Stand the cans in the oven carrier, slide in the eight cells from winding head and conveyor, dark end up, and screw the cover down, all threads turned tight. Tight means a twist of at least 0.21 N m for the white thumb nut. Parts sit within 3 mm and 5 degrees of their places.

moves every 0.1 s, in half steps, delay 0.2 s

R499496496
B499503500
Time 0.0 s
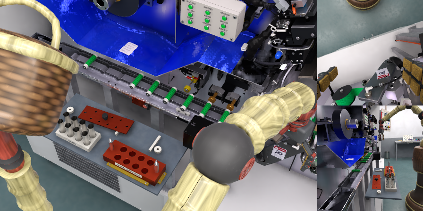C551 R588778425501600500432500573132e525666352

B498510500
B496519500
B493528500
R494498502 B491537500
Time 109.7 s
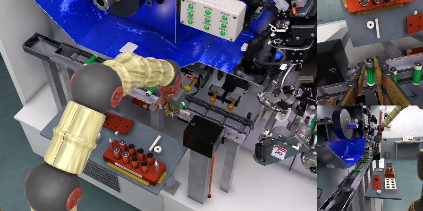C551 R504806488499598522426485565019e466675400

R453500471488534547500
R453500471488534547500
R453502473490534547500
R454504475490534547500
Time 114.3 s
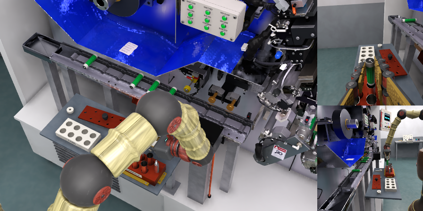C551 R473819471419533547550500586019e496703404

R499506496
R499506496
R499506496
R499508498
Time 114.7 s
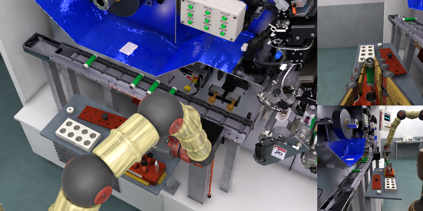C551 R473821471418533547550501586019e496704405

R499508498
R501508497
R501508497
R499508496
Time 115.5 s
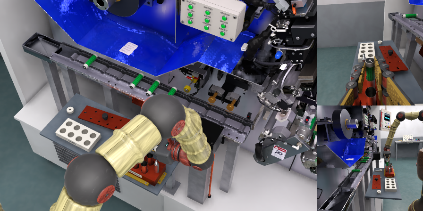C551 R473826471418533547550500586019e498709406

R501508497
R499508498
R499508498
R499508496
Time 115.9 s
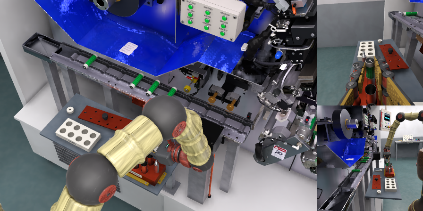C551 R473829471418533547550500586019e499711407

R499508496
R499506498500500500510
R499500498500500500509
hold
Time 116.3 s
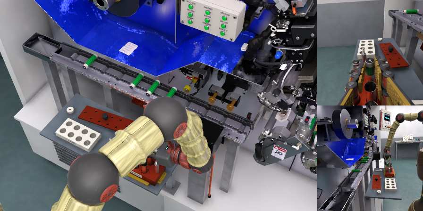C551 R473831471418533547550501586019e499713408

R500496496
hold
hold
hold
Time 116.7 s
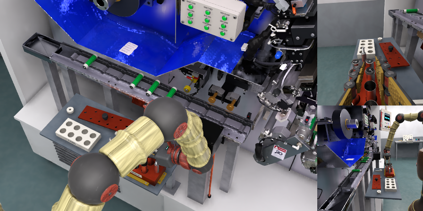C551 R473831471418533547550501586028e499713407

R499496498
hold
hold
R501482497503494490500
R501466497507484478500
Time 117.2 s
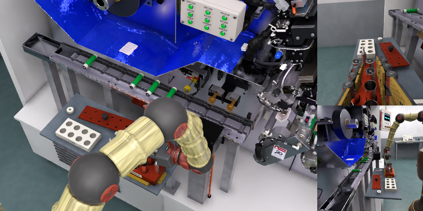C551 R473831471418533547550501586028e499713408

R503452501509476467500
R505448507510470460500
R512446515513466455500
R519452521513466455500
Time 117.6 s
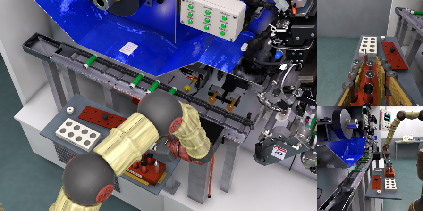C551 R473825471420546539538488592028e491699406

R525458531511468455500
R527464537511468455500
R531466542511466457500
R531466542511466457500
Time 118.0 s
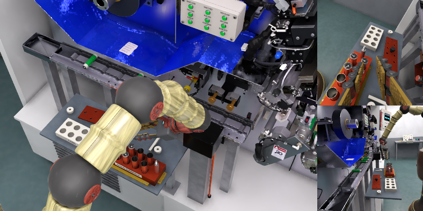C551 R478815477432569526507472596028e481687405

R532466544513468455500
R531466542513468455500
R531464542513468455500
R532466544513468455500
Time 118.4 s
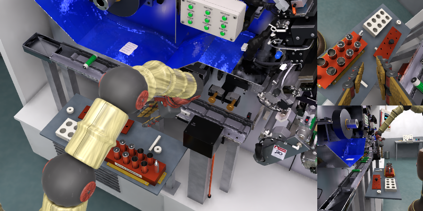C551 R484809487453586518473467590028e473681406

R532466545513468455500
R532468544511468457500
R530476540511468457500
R530488538513470455500
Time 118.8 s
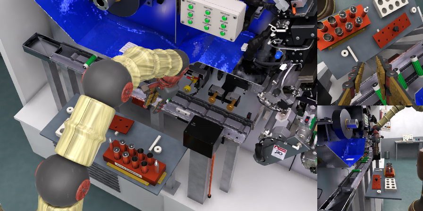C551 R491802497479596518442473577028e465678406

R526506535513470455500
R522520530511470457500
R517526521509476467500
R509520512507484478500
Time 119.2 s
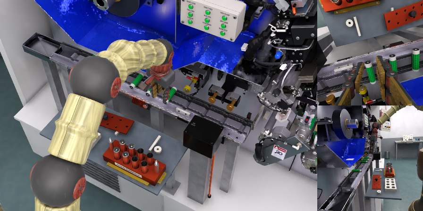C551 R498801506506597524420490559028e460677408

R504510500504492488500
hold
hold
R499498496
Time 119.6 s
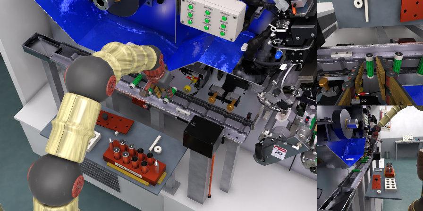C551 R500805510517594529413500550028e458678408

hold
hold
hold
R500498496
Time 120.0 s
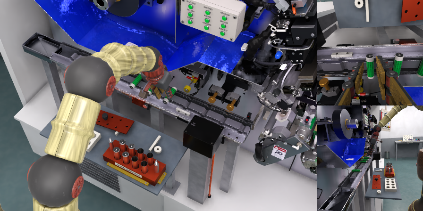C551 R499805509517594529413500550028e458678409

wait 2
R501496497
hold
R502502499
R503516503
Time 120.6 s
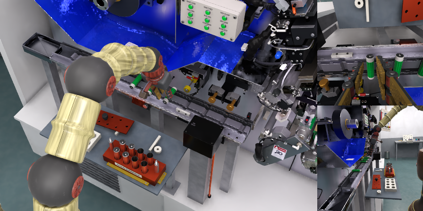C551 R500805509517594529413500550028e458679409

R505528507500500500472
R505530507
R503518503
R502504499
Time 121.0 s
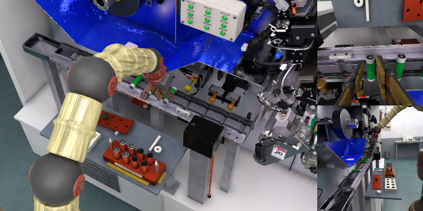C551 R500810511517594529413501550028e459682412

hold
hold
hold
hold
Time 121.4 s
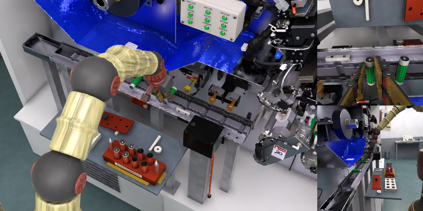C551 R501812511517594529413500550019e460683412

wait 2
R499494496
hold
R499494498
hold
